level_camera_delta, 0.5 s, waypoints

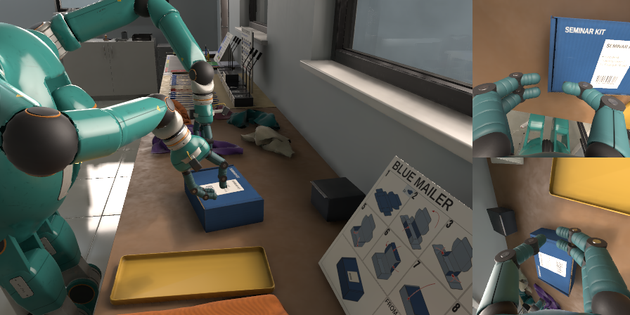R -49 415 824, 50 85 18, -80 53 -29, 15, tips 0 -17 145, 12 16 147, -12 16 147. L -100 436 1134, 1 100 0, 34 -1 -94, 30, tips 0 24 129, 12 -23 131, -12 -23 131. Base. Camera 576, 0 38 93, 100 0 0

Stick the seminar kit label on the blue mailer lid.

R500501500500500500500t500501500i500500500m500500500 L496500528500500501499t500500500i500500500m500499501
